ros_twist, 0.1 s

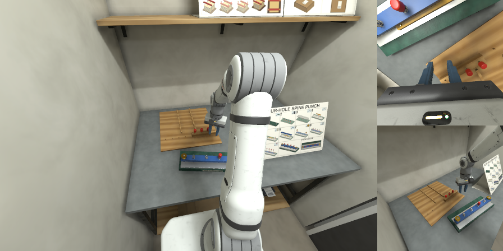R 538 -106 123, -2 0 -100, 52 86 -1, 30. Base. Camera 6 136 692, 73 -13 -67, -17 -98 0

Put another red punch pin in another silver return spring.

twist: {linear: {x: 0.233, y: 0.000, z: -0.038}, angular: {x: 0.00, y: 0.00, z: 0.00}}
gripper: {position: 0.030}
cmd_vel: {linear: {x: 0.000, y: 0.000}, angular: {z: 0.00}}
